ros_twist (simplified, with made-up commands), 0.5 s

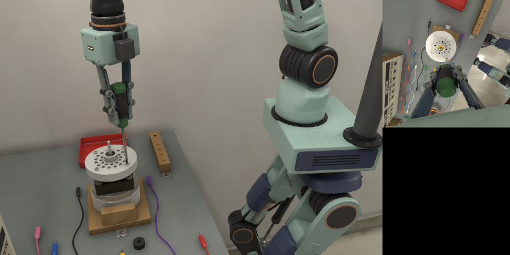R 491 140 294, 0 1 -100, -71 -70 -1, 26. Base. Camera 384 810 642, -6 -86 -51, -100 7 0

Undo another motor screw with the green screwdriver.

twist: {linear: {x: 0.000, y: 0.005, z: 0.000}, angular: {x: 0.01, y: -0.03, z: 2.10}}
gripper: {position: 0.000}
cmd_vel: {linear: {x: 0.000, y: 0.000}, angular: {z: 0.000}}
